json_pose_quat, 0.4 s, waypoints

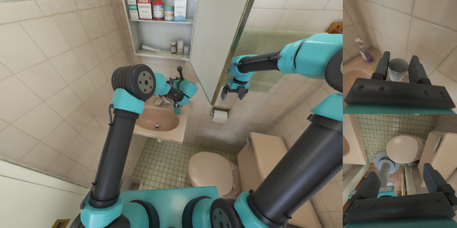R 553 -381 280, 0 0 -100, -1 -100 0, 94. L 776 -55 260, 87 44 -20, 42 -90 -15, 42. Camera 49 -4 711, 67 -3 -75, -5 -100 0
{"right": {"position": [0.553, -0.381, 0.280], "rotation": [0.000, 1.000, -0.004, 0.001], "gripper": 0.094}, "left": {"position": [0.776, -0.055, 0.260], "rotation": [0.193, -0.766, -0.123, -0.601], "gripper": 0.042}}

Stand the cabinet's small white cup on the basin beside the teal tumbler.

{"left": {"position": [0.774, -0.128, 0.176], "rotation": [0.303, -0.669, -0.284, -0.616], "gripper": 0.040}}
